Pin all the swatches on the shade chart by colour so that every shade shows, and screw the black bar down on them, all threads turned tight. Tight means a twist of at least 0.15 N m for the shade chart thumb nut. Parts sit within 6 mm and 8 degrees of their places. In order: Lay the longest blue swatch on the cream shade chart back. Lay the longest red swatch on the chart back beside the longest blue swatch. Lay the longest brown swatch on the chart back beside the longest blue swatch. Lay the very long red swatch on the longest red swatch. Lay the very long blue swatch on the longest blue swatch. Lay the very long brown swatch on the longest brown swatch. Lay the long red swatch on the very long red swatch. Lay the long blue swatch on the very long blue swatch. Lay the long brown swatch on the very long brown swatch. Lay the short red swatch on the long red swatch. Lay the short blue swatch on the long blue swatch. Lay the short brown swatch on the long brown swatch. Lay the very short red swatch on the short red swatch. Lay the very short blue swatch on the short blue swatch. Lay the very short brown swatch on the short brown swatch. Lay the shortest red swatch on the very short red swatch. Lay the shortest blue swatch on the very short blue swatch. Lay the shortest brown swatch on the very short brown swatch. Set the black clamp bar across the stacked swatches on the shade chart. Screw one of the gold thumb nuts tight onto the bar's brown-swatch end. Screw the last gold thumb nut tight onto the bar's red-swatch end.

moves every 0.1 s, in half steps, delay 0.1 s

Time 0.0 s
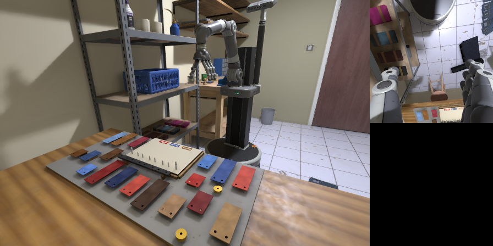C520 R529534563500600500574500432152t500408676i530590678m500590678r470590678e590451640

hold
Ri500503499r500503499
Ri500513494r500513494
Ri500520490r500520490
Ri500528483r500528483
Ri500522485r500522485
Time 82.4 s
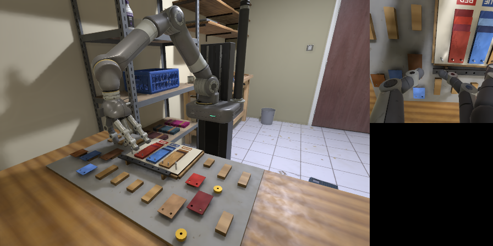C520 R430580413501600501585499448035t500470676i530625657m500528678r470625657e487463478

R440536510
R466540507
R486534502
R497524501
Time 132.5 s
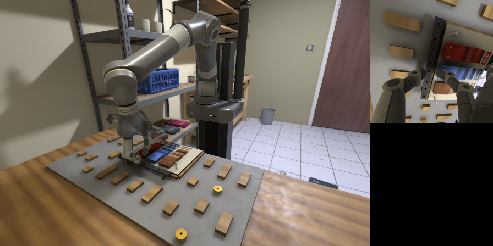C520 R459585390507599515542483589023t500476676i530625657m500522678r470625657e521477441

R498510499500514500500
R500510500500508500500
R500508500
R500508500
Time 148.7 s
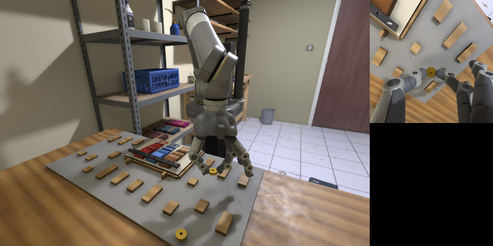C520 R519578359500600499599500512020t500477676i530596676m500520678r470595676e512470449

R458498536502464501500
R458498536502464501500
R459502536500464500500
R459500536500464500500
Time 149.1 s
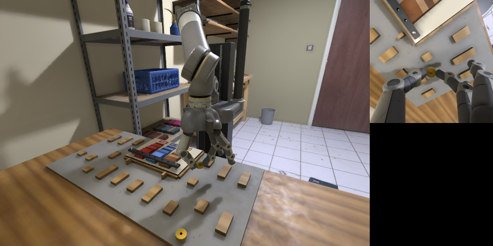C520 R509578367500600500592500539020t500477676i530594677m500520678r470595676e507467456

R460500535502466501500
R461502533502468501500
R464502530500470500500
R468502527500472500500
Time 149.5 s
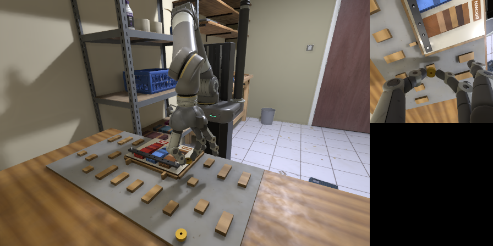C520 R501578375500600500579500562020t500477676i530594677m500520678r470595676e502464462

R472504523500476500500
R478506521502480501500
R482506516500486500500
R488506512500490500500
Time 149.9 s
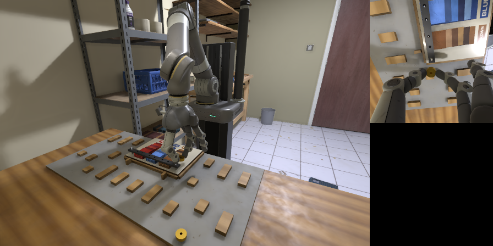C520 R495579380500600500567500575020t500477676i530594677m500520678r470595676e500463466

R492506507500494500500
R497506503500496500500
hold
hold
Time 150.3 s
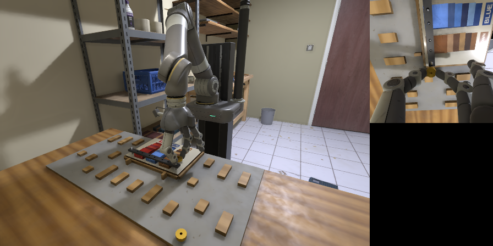C520 R494581381500600500563500578020t500477676i530594677m500520678r470595676e498463467

hold
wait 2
R489502510
R480504520
R484504515
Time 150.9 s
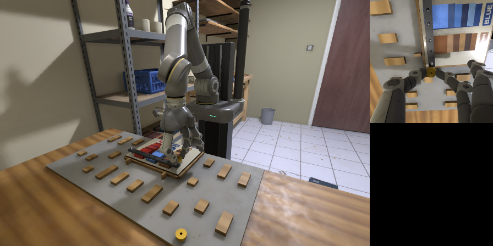C520 R493581382500600500563500578020t500477676i530594677m500520678r470595676e498462468

R496504505
hold
hold
hold
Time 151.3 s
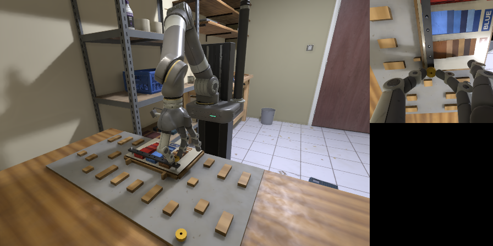C520 R491582384500600500563500578020t500477676i530594677m500520678r470595676e497462469

R500500500
R500502500
R500504500
R500506500
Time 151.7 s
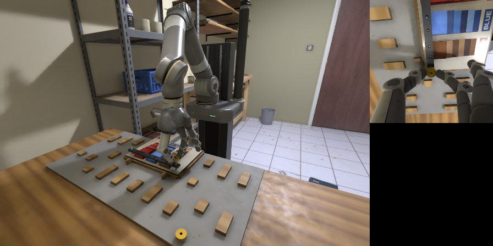C520 R491582384500600500563500578020t500477676i530594677m500520678r470595676e497462469

R500508500
R500508500
hold
hold
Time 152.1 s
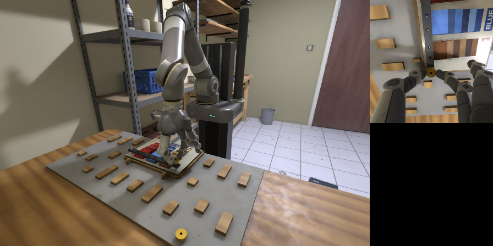C520 R491584384500600500563500578020t500477676i530594677m500520678r470595676e497463468

hold
R500504500
R500508500
R500506500
hold
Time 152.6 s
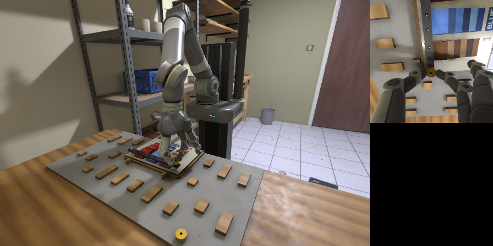C520 R491585384500600500563500578020t500477676i530594677m500520678r470595676e497463467

hold
R500500500500544500500
R500500500500590500500
R500500500500606500500
R500500500500606500500
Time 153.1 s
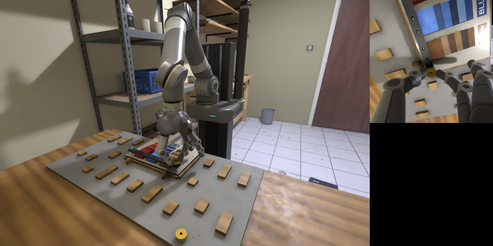C520 R491585384500600500585500552020t500477676i530594677m500520678r470595676e499463467

R500500500500606500500
R500500500500606500500
R500500500500606500500
R500500500500604500500
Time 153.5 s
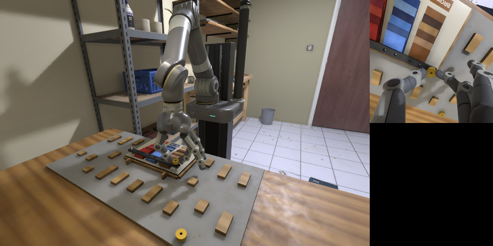C520 R491585384500600500597500474020t500477676i530594677m500520678r470595676e505462465

R500500500498604499500
R500500500498606499500
R500500500500606500500
R500500500500606500500
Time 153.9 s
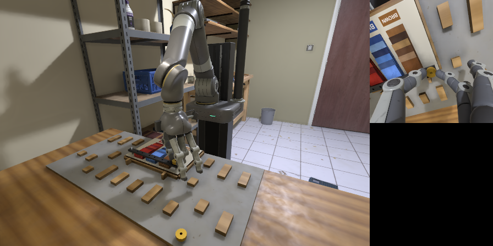C520 R491585384500600500548500412020t500477676i530594677m500520678r470595676e510461464

R500500500500606500500
R500500500500606500500
R500500500500606500500
R500500500500606500500
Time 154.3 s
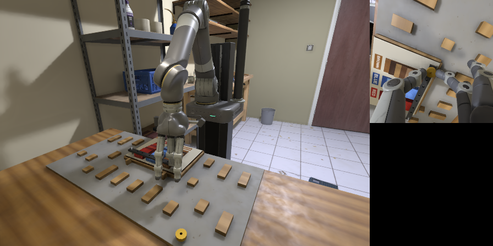C520 R490585384500600500469500405020t500477676i530594677m500520678r470595676e515461462

R500500500500604500500
R502500501500606500500
R502500501499606502500
R500500500499606502500
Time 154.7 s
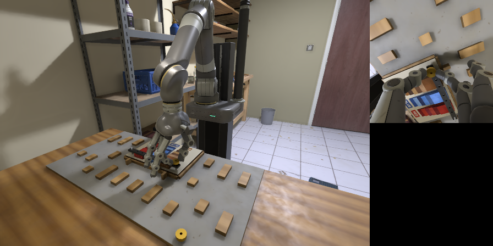C520 R490585384500600500410500457020t500477676i530594677m500521678r470595676e520461460

R500500500500606500500
R500500500500606500500
R500500500499604502500
R500500500499604502500e536506488
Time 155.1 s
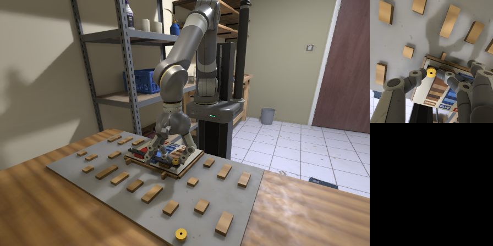C520 R491585384500600501407500536020t500477676i530594677m500521678r470595676e526461458

R500500500500606500500
R500502500500600500500t500506498m500491497
R500500500500562500500t500502499m500497499
Rt500499500m500501500
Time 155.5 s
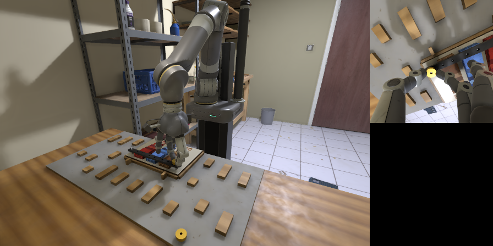C520 R491585384500600500460500592020t500477676i530594677m500521678r470595676e533463455

R500502500500502500500t500498500m500502500
Rt500497500m500503500
Rt500496500m500503500
R500500500
R500498500500492500500i500514493m500502500r500513493
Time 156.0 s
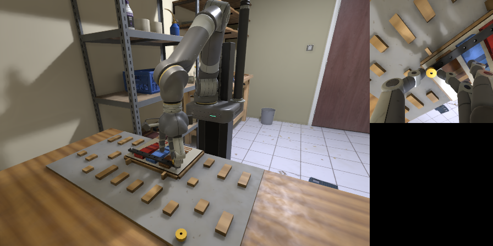C520 R491585384500600500469500595027t500474676i530594677m500524678r470595676e534463455

R500498500500454500500i500519490r500517491
R500498500500414500500i500517490r500517490
R497498501500398500500i500512491r500516489
R500500500500394500500i500509493r500513490
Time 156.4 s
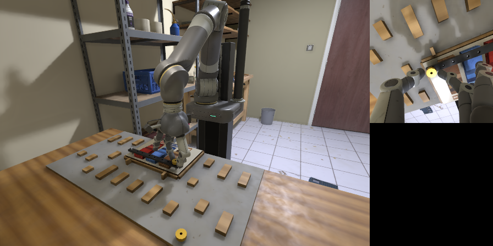C520 R491585384500600500439500579031t500472676i530611668m500526678r470610668e531462456

R500500500500394500500i500511491r500510492
R500500500500394500500
R500500500500394500500
R500500500500394500500r500501499
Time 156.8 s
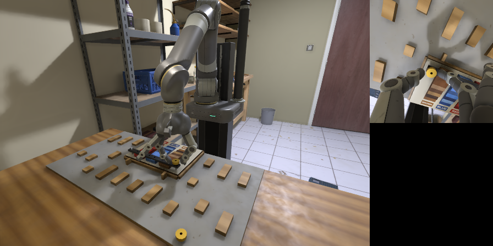C520 R491585383500600500400500510031t500472676i530623659m500526678r470624658e525461458

R500500500501396498500
R499500502501396498500
R498500499500394500500
R500500500500394500500r500502498
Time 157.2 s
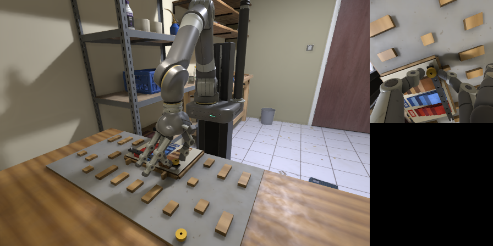C520 R491585383500600500424500434031t500472676i530624657m500526678r470623658e519461460

R500500500500396500500
R500500500500396500500
R500498500500394500500
R500500500500394500500
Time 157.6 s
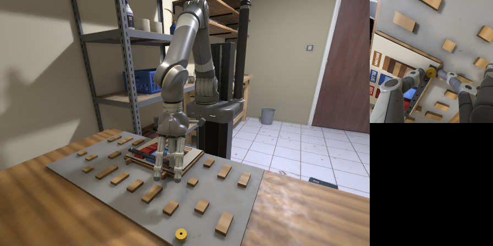C520 R491585383500600500495500400031t500472676i530624657m500526678r470623659e513461462

R500500500502394501500r500503497
R499500502502394501500
R500500500500396500500
R500500500500396500500
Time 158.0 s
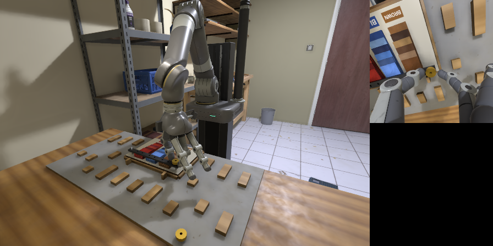C520 R491585383500600500570500428031t500472676i530624657m500526678r470623659e508461464

R499500502500394500500
R500500500500394500500
R500500500502396501500
R500500500502396501500
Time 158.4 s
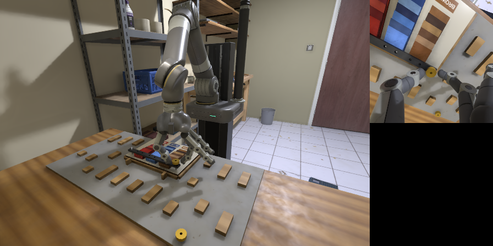C520 R491585384500600500600500501031t500472676i530624657m500526678r470622659e503462466

R500500500500394500500
R499500502501402498500t500504500m500496500r500502498
R499500502500440500500t500505500m500495500
R500500500500480500500m500495500
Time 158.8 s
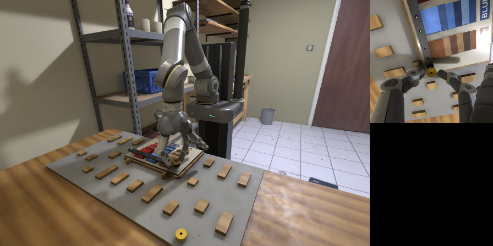C520 R491585384500600500570500572030t500472676i530624657m500525678r470622659e497463467

Rt500505500m500495500
R500500500500500500500t500502499m500497499
Rt500505498i500497502m500493497r500501499
Rt500507497i500493506m500488495r500496503
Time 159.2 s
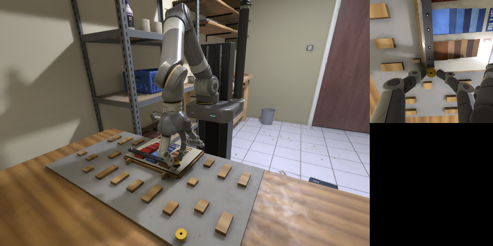C520 R491585384500600500562500578023t500475676i530624657m500522678r470621660e496463467

R500500500500508500500i500493506r500493506
R500500500500546500500t500508497i500492506r500492506
R500500500500584500500i500492506r500494504
R503500499500602500500i500492506
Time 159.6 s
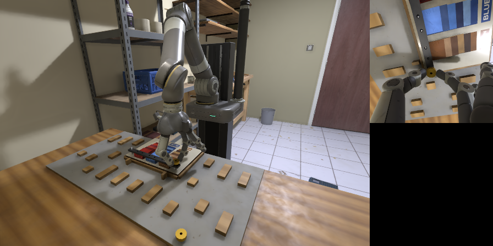C520 R491585384500600500579500561022t500476675i530615665m500521678r470612667e497463467

R503500499500606500500t500507498i500492505r500495503
R500500500500604500500i500492505r500494504
R500500500500604500500i500493504r500493504
R501500498500604500500i500493504
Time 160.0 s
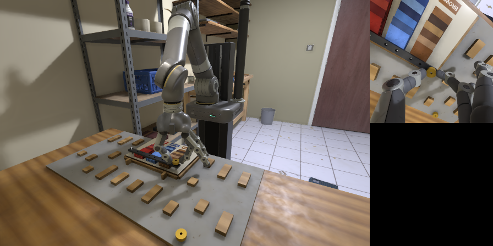C520 R491585384500600500599500486022t500476675i530606671m500521678r470606671e503462465

R501498498500604500500
R500498500498604499500i500495502m500489497r500497501
R500500500498604499500
R500500500500604500500i500497501r500496502
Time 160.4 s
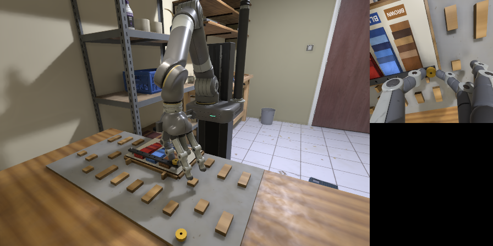C520 R491585383500600500559500419022t500476676i530599675m500521678r470600674e508461464

R498500499500604500500i500496501r500495502
R500500500500604500500
R500500500500604500500
R500500500500604500500
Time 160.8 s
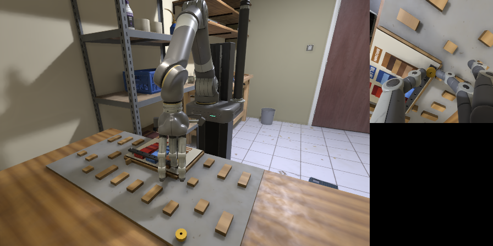C520 R491585383500600500483500401022t500476676i530594676m500521678r470595676e513461462

R500500500500606500500
R500500500500608500500
R500500500500608500500
R500500500499608502500
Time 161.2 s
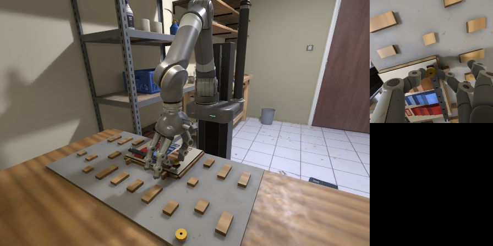C520 R491585383500600500416500445022t500476676i530594676m500521678r470595676e518461460

R500500500499608502500
R499500502500608500500
R499500502500610500500e534506489
R500500500500610500500
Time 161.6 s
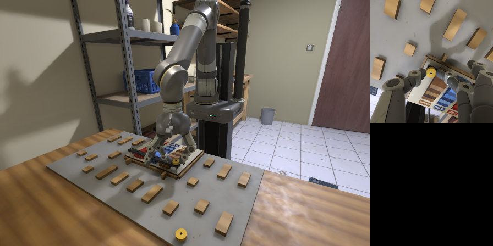C520 R490585384500600500403500525022t500476676i530594676m500521678r470595676e524461458

R500500500499608502500
R500500500499608502500
R502500501500598500500t500506498m500492497
R500500500500560500500t500502499m500498499
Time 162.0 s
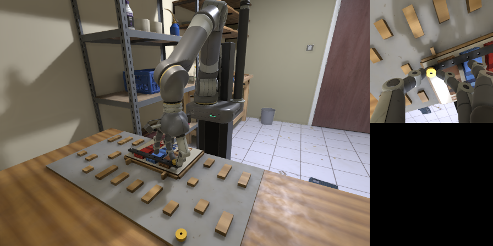C520 R491585384500600500453500588022t500476676i530594676m500521678r470595676e532463456

R500500500t500499500m500501500
Rt500497500m500502500
Rt500496500m500503500
hold
R500500500500500500500i500509496m500503500r500509496
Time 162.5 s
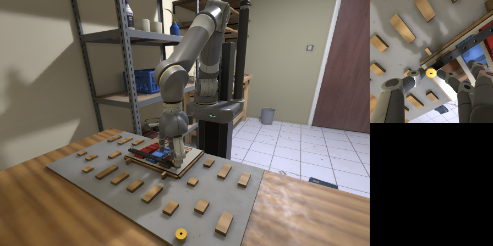C520 R491585384500600500469500595028t500473676i530594676m500524678r470595676e534463455

R500500500500490500500i500519490r500519490
R500500500500448500500i500518490r500520489
R499500502500408500500i500516490r500518487
R497500501500394500500i500512491r500512491
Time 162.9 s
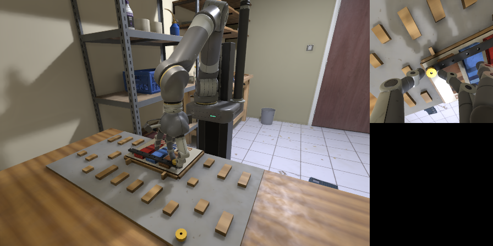C520 R491585384500600500445500583032t500471676i530611667m500526678r470614666e532463456

R498500499500390500500i500510492r500509492
R499500497500390500500i500507494
R500498500500390500500
R500498500500392500500
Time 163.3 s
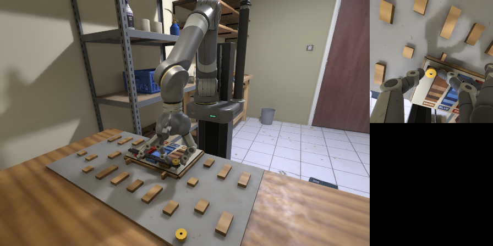C520 R490585383500600500401500514032t500471676i530623658m500526678r470624658e526461458

R500500500500392500500
R500500500503390499500
R500500500503392499500
R500500500500392500500
